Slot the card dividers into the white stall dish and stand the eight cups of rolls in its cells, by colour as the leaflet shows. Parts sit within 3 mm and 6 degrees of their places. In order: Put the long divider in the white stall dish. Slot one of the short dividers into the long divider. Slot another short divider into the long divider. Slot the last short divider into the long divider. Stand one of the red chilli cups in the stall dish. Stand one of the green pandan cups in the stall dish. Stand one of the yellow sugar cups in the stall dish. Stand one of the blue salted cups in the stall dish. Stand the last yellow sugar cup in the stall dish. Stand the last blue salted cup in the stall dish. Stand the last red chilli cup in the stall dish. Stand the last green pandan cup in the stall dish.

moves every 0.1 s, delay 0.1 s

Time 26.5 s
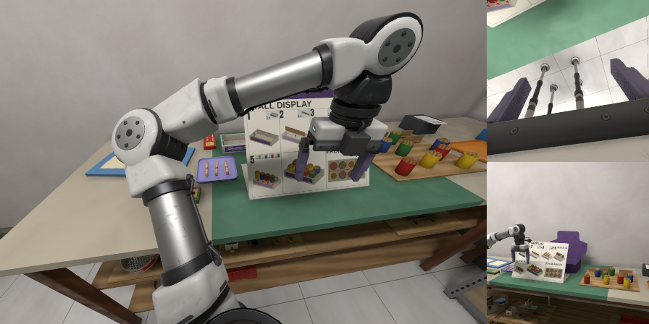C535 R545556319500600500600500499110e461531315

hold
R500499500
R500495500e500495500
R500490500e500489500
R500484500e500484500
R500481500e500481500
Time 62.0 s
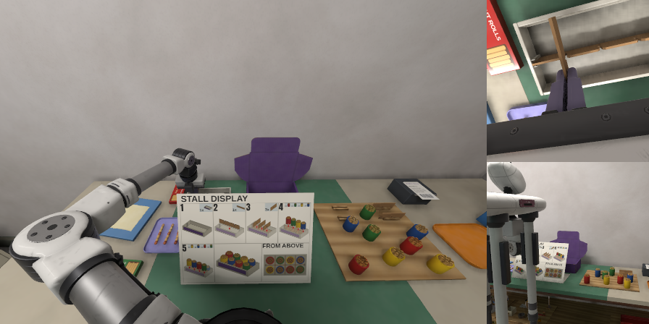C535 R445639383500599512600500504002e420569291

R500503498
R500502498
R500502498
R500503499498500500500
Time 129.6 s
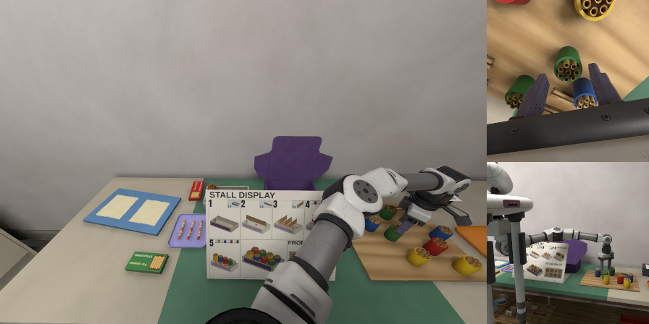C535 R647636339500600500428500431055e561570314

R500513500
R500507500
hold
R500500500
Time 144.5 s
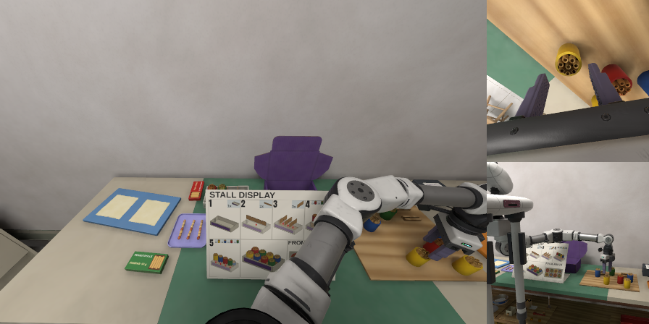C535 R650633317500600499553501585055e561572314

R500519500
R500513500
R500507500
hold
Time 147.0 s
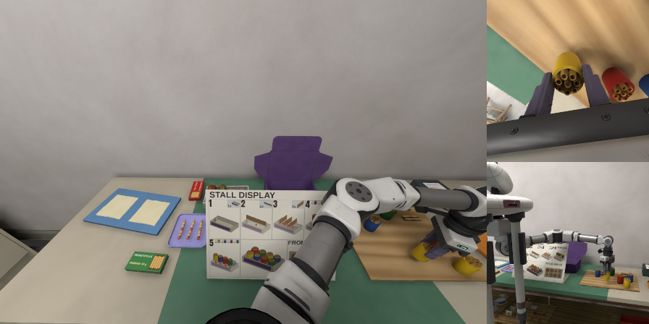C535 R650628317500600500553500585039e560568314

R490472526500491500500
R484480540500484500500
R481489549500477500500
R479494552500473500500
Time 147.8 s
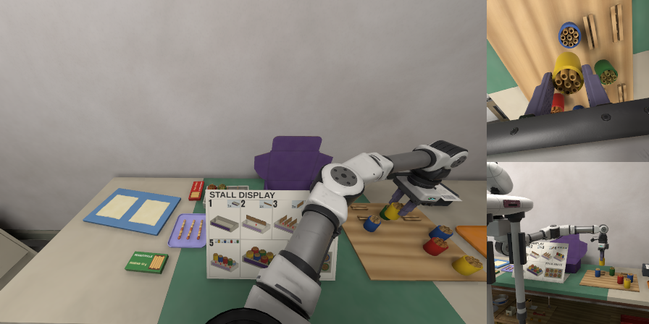C535 R636616351500600500499500600039e550564321

R451500525500472500500
R447500515500472500500
R444499506500472500500
R443499502499472500500
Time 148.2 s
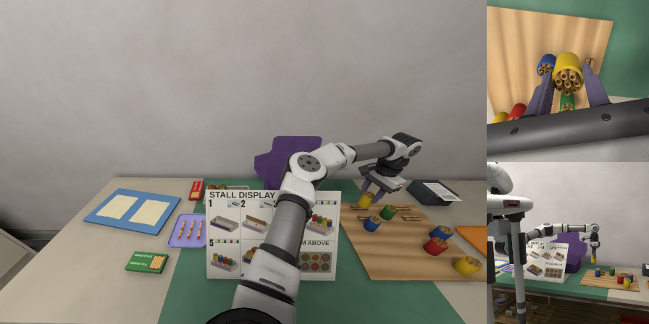C535 R616617361500600501459499591039e527560332

R443499500499471500500
R444499500499471500500
R443500500499472500500
R443500500500472500500
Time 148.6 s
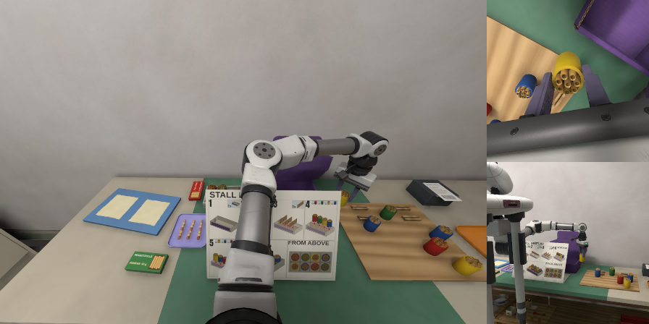C535 R592616361501600500426500567039e503555335

R443500500500471501500
R444499500499471501500
R443499501499472500500
R443500501500472500500e448499487
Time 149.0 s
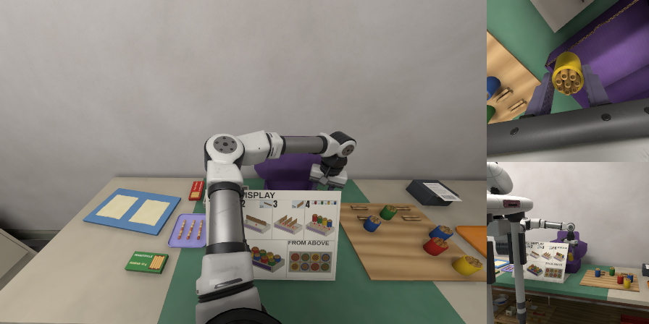C535 R568617362500600500405500532039e481550332

R443500500500472500500e450503485
R444500500499471500500
R444500501499471500500
R444499501499472501500e457501477
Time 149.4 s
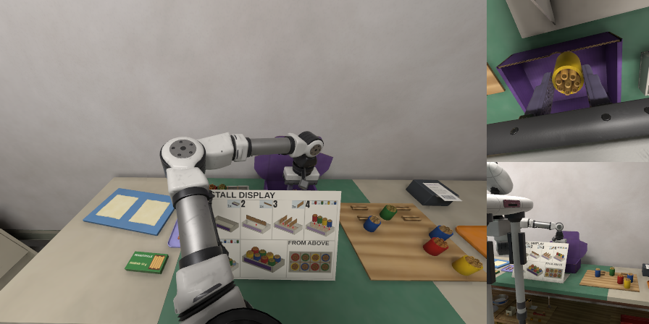C535 R545617362501600500400501491039e460550324

R444500501500472501500e457509477
R444500501500472501500e459506474
R443500501500472500500
R444500503500473500500
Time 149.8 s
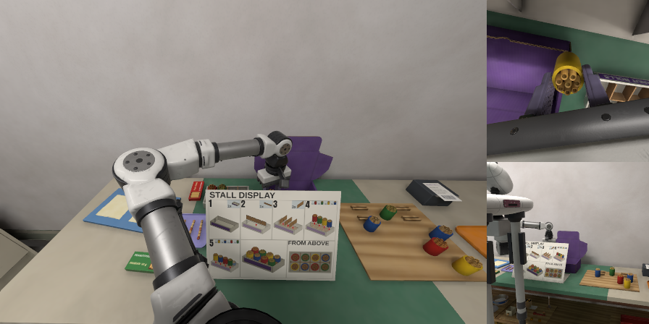C535 R521617363500600501412500452039e443552314

R446501511499478500500
R449501521499484500500
R457501533500492501500
R465501542500497501500
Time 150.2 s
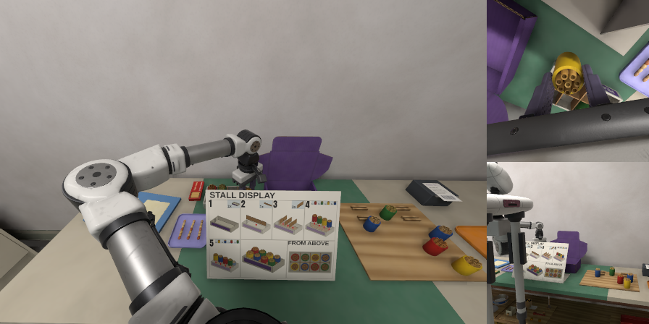C535 R499617369501600500429500429039e435552306

R472501548
R475502551
R479501549
R482501544
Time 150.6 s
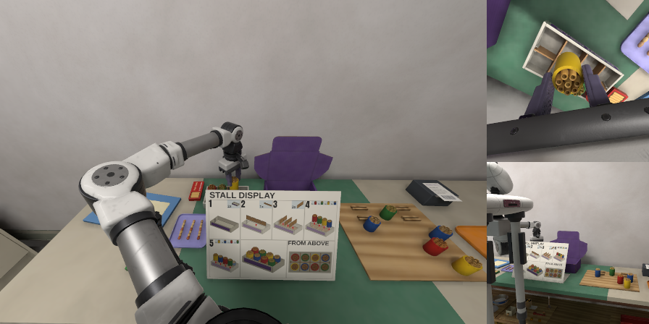C535 R488617389501600499430500428039e441557314

R487500533
R491501522
R496500511
R499500504
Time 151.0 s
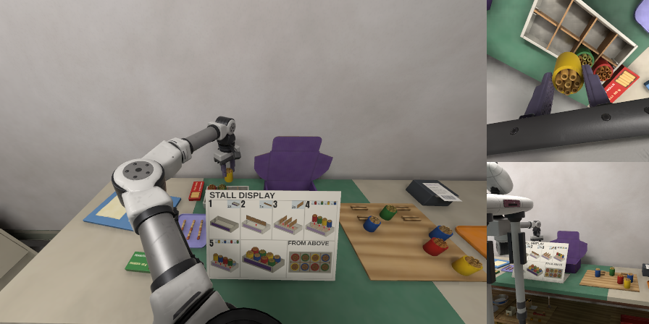C535 R482618401500600500430500428039e446559319

hold
hold
R504504498
R507510495
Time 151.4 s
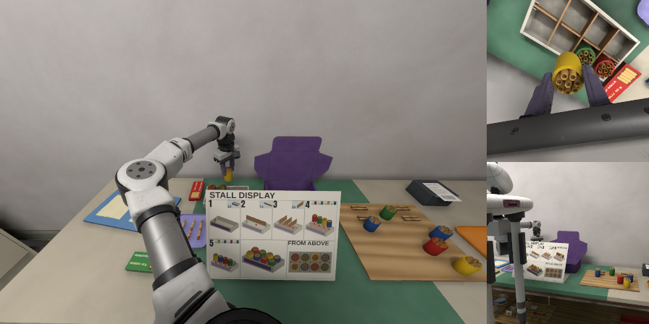C535 R483618401500600500430500429039e446559319

R510518492
R511523492
R508526495
R504527498
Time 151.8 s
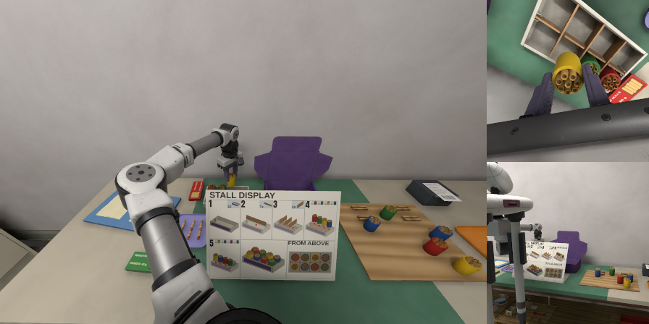C535 R487627398500600500430500429039e445562319

R501528499
R500527500
R500523500
R501518500
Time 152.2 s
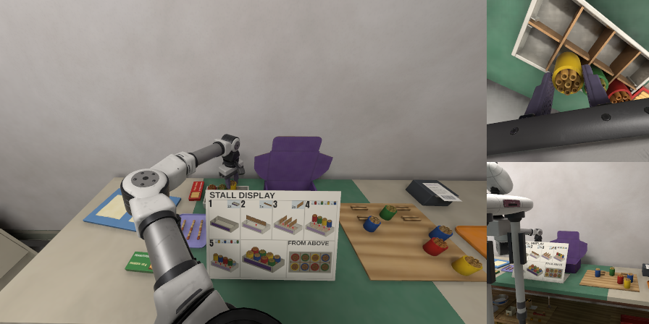C535 R487638398500600500430500428039e445568320

R500514500501501500500
R500510500
R500506500
hold
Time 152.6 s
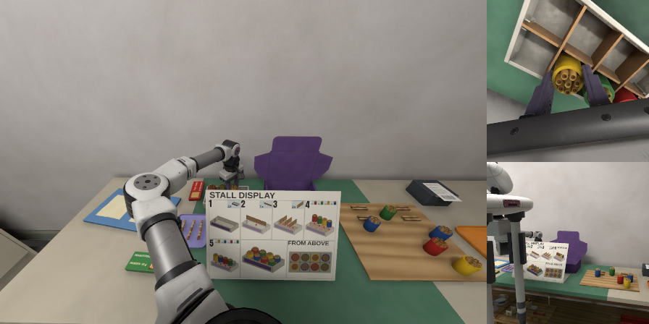C535 R487642398500600501430500429039e445570320

hold
R500500500500500500510
hold
hold
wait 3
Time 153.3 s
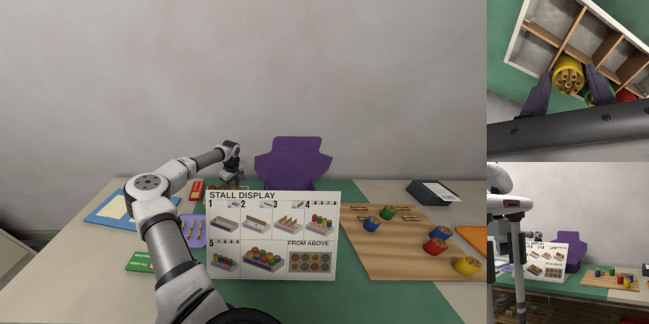C535 R487642398500600501430500429049e445570320

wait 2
R500493500
R500484500499500500500
R501471499
R503464496500499500500
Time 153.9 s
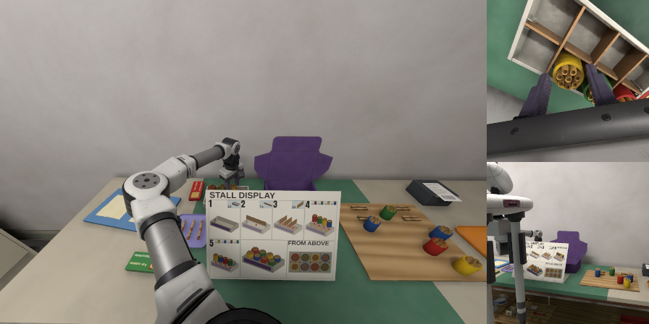C535 R487636398500600500429500429049e445567320

R509465486500498500500
R516472477500496500500
R519483473500495500500e492489490
R519493474499495500500
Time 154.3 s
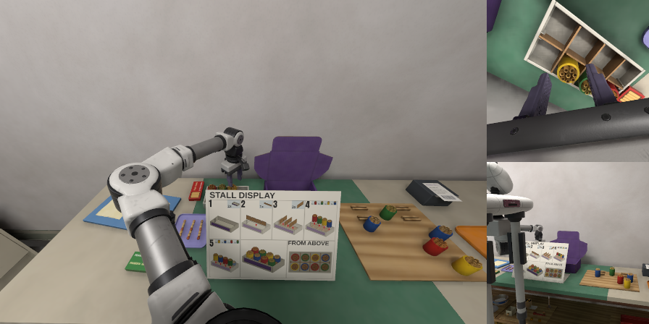C535 R493624390500600501433500426049e442559316

R519498475499495500500
R523499476500494500503
R532500475500492500500
R542500475499491500500
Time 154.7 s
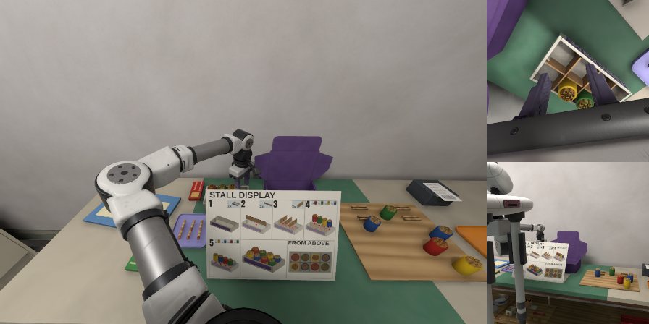C535 R503624380500600500440500420049e442556314

R551500480499490500500
R556500487500490500500
R557501494500490500500
R557500497500490500500
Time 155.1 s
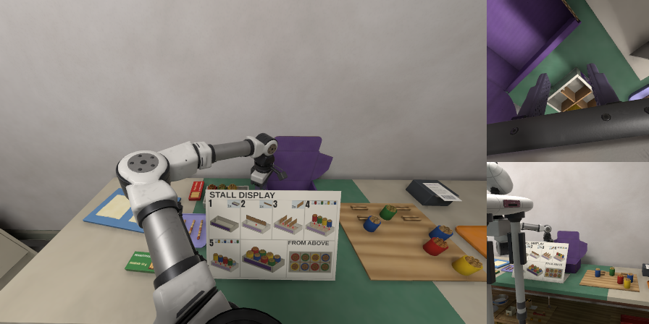C535 R525624373500600500452500412052e453554322

R557500499500490500500
R557500499500490500503
R554501499500490500500
R548500499500491500500
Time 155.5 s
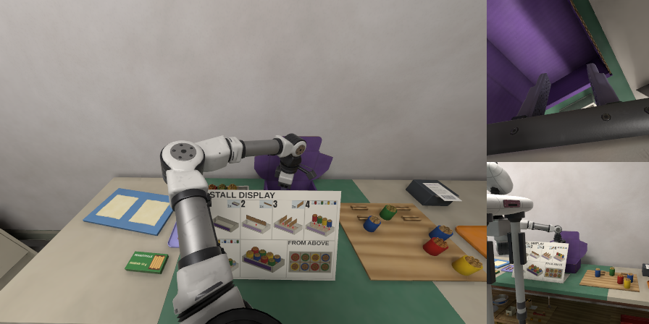C535 R548624373499600500465499406052e470553330

R536500499500494499500
R524500499500496499500
R511500500
hold
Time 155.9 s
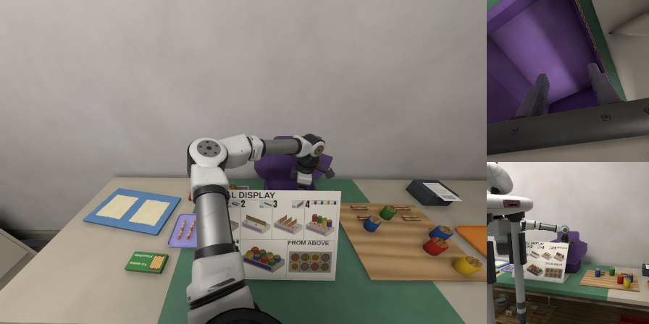C535 R559624372500600499472499404055e480554333

hold
hold
B500499500
B500493500
B501485500
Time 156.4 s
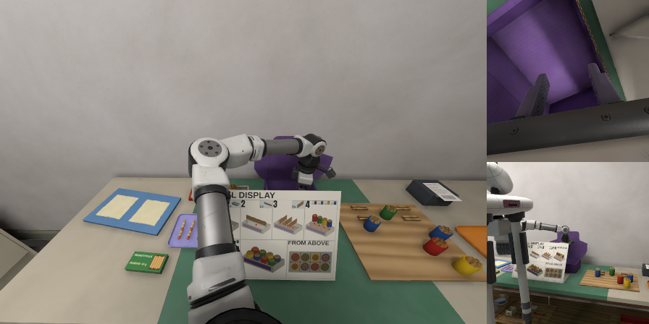C535 R559624372500600500472500404055e480554333

B501477500
R502501500 B501470500
B501465500
B502461500
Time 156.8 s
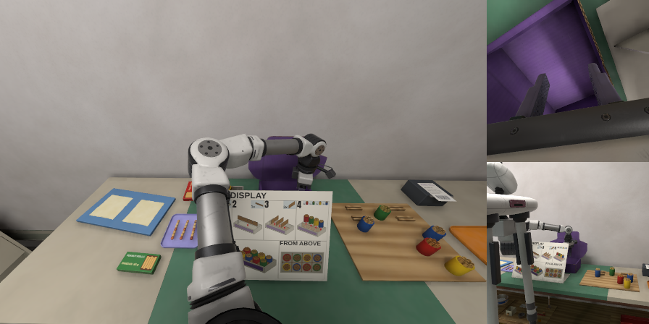C535 R559624372500600500472500404055e482554333

B502460500
B502459500
B501461500
B501465500
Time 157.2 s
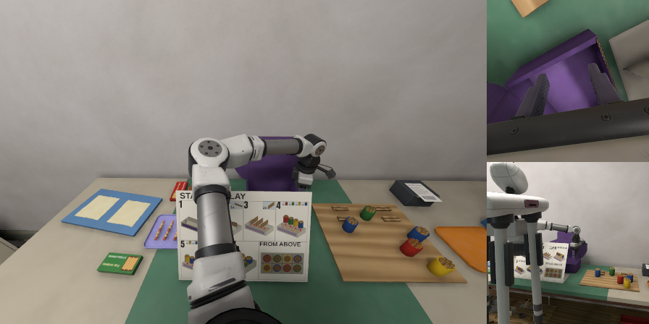C535 R559624372500600500472500404055e481554333

B501470500
B501476500
B501483500
B500491500
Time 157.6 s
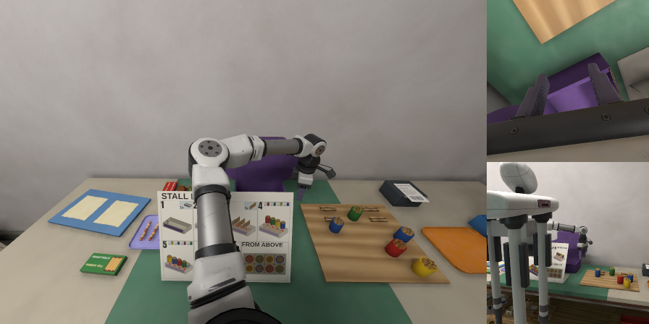C535 R559624372500600500472500404055e480554333

hold
hold
hold
hold
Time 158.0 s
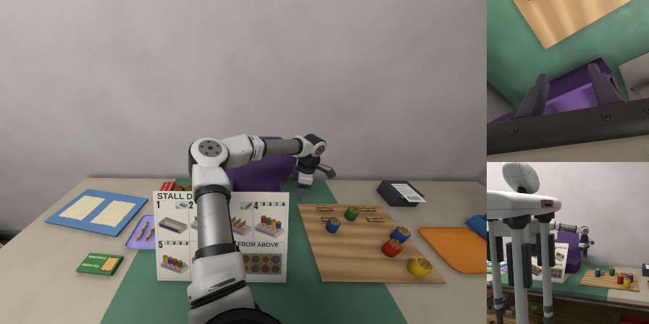C535 R559624372500600500472500404055e480554333

R501500499
R505500495
R510500489
R519500479
